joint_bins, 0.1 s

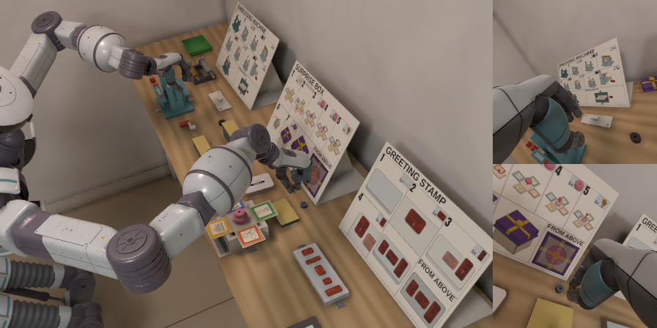R joints 136 54 -98 93 66 -67 56, 888 -324 949, 1 -1 -100, 98 -17 1, 0, tips 21 42 153, 25 62 154, 9 55 80. L joints 152 57 -109 125 49 -96 106, 741 295 1042, 31 14 -94, -71 -62 -33, 29, tips 20 -28 153, 33 -76 155, 10 -78 156. Torso joints 307. Camera 441 -1375 2011, 21 74 -64, 92 -38 -12

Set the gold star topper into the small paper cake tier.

133 135 128 140 130 122 131 0 128 128 128 128 128 128 128 128 128 128 128 128 128 128 128 128 62 128 128 128 128 128 128 128 128 128 127
